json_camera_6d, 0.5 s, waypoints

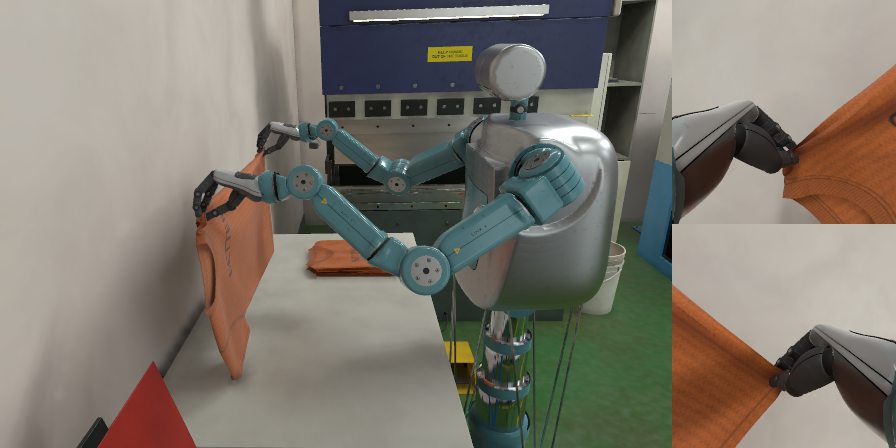R -240 -240 1579, -70 65 28, -71 -67 -21, 0, tips 16 34 125, 22 49 125, 7 49 125. L -269 -28 997, -70 66 27, 71 67 22, 1, tips 15 -33 125, 22 -49 125, 2 -49 126. Base. Camera 811, -3 -94 -34
{"right": {"position": [-0.240, -0.240, 1.579], "rotation": [-0.049, 0.350, -0.936, -0.708, -0.672, -0.215], "gripper": 0.000, "thumb": [0.016, 0.034, 0.125], "index": [0.022, 0.049, 0.125], "middle": [0.007, 0.049, 0.125]}, "left": {"position": [-0.269, -0.028, 0.997], "rotation": [0.043, -0.345, 0.938, 0.708, 0.672, 0.215], "gripper": 0.001, "thumb": [0.015, -0.033, 0.125], "index": [0.022, -0.049, 0.125], "middle": [0.002, -0.049, 0.126]}, "base": [0.000, 0.000, 0.000]}

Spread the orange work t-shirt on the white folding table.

{"right": {"position": [-0.191, -0.202, 1.592], "rotation": [-0.050, 0.342, -0.938, -0.734, -0.649, -0.198], "gripper": 0.000, "thumb": [0.019, 0.066, 0.111], "index": [0.018, 0.027, 0.114], "middle": [0.005, 0.039, 0.119]}, "left": {"position": [-0.220, 0.011, 1.008], "rotation": [0.043, -0.344, 0.938, 0.733, 0.649, 0.205], "gripper": 0.000, "thumb": [0.018, -0.066, 0.110], "index": [0.018, -0.028, 0.114], "middle": [0.005, -0.039, 0.119]}, "base": [0.000, 0.000, 0.000]}
